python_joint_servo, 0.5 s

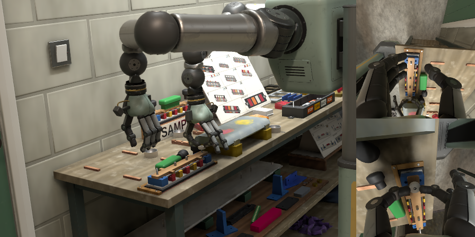R joints 95 -7 -110 92 -65 11 11, 390 121 65, -13 5 -99, -99 3 13, 16, tips 0 -19 129, 23 78 145, 0 15 130, -23 78 145. L joints 118 77 -119 122 -84 5 -47, 407 399 157, 1 -2 -100, 100 -1 1, 38, tips 0 29 145, 23 -27 147, 0 -27 147, -23 -26 146. Torso joints 789. Base. Camera -564 1457 585, 60 -76 -25, -80 -60 -6
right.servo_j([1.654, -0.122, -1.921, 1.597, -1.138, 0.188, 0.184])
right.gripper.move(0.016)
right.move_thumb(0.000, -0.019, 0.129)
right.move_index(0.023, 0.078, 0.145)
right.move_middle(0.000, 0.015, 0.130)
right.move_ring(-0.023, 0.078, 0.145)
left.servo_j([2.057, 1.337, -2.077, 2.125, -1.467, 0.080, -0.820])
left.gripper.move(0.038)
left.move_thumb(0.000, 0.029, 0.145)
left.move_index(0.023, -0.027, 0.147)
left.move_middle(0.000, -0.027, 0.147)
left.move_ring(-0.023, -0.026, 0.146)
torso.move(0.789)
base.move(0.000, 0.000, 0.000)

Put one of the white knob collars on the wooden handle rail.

right.servo_j([1.633, -0.127, -1.940, 1.581, -1.125, 0.173, 0.173])
right.gripper.move(0.001)
right.move_thumb(0.000, -0.016, 0.127)
right.move_middle(0.000, 0.008, 0.126)
right.move_ring(-0.023, 0.079, 0.145)
left.move_index(0.023, -0.028, 0.147)
left.move_ring(-0.023, -0.027, 0.146)
